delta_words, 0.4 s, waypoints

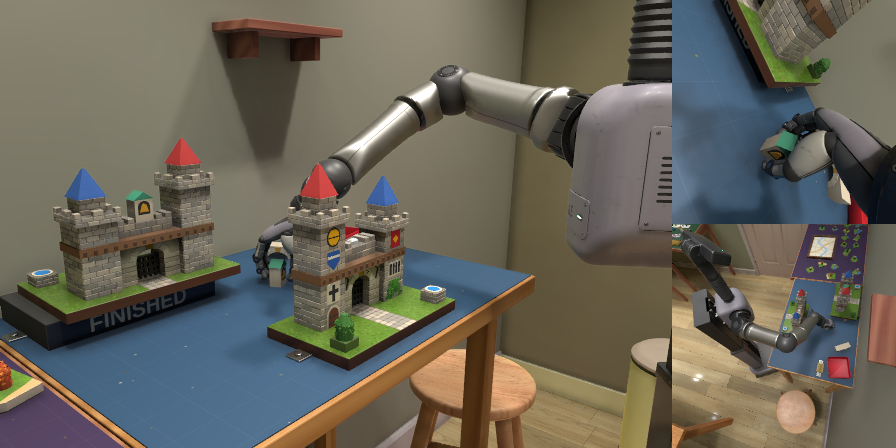R -104 332 971, 0 100 0, -95 0 32, 36, tips 12 15 104, 18 64 105, 3 64 105, -11 65 102. Base. Camera 352, 0 24 97, 100 0 0

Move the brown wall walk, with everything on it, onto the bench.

R right 1 up 13 open 2t500497500i500503500m500502500r500502500 B500500500
